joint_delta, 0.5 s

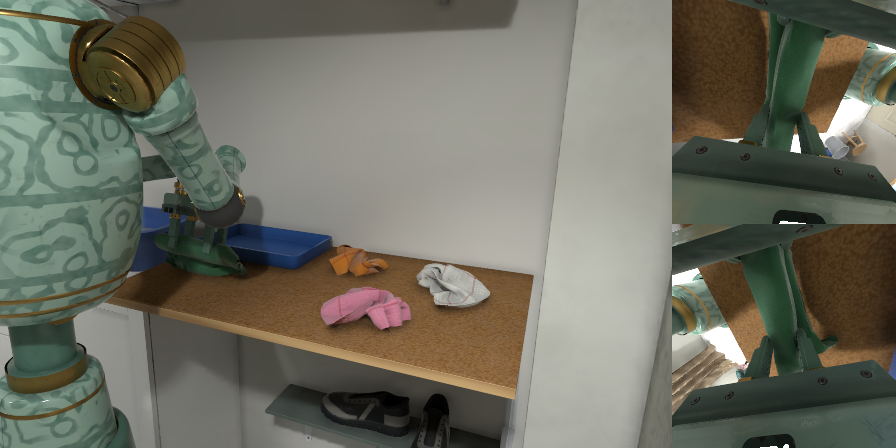R joints 38 -3 -37 72 142 159 62, 408 -43 80, -31 1 -95, 95 0 -31, 33. L joints 46 8 -53 75 106 -140 14, 408 62 79, -31 0 -95, -95 1 31, 38. Torso joints 459. Base. Camera -486 -799 440, 87 42 -25, 43 -90 1

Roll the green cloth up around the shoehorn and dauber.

R527509477477523544476498 L523500483476570477526497 B500500500
